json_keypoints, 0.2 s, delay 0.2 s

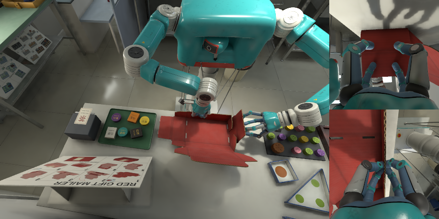R 412 -85 56, -10 -1 -99, -70 72 6, 0, tips 0 -6 120, 8 0 121, 0 8 121, -8 0 120. L 475 120 83, 1 -80 -60, 74 41 -53, 58, tips 0 36 123, 36 0 123, 0 -36 123, -37 0 123. Base. Camera 815 -180 732, -52 -9 -85, -11 99 -4
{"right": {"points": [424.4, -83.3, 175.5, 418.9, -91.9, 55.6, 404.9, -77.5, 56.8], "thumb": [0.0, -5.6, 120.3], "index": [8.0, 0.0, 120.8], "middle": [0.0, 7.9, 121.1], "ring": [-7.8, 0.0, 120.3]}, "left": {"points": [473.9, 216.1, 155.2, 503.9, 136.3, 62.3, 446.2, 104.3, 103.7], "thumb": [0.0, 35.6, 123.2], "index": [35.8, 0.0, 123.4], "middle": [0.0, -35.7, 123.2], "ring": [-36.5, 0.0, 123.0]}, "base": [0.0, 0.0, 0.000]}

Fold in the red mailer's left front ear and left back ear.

{"right": {"points": [424.3, -82.5, 171.1, 418.2, -91.0, 51.1, 404.2, -76.7, 52.5], "thumb": [0.0, 18.3, 100.3], "index": [-25.9, 0.0, 87.7], "middle": [0.0, -26.3, 87.0], "ring": [25.1, 2.0, 88.3]}, "left": {"points": [442.0, 266.1, 155.2, 457.1, 184.7, 66.7, 432.0, 168.9, 83.5], "thumb": [0.0, 10.6, 114.6], "index": [2.7, 0.0, 109.8], "middle": [0.0, -3.1, 110.1], "ring": [-3.9, 0.0, 110.4]}}
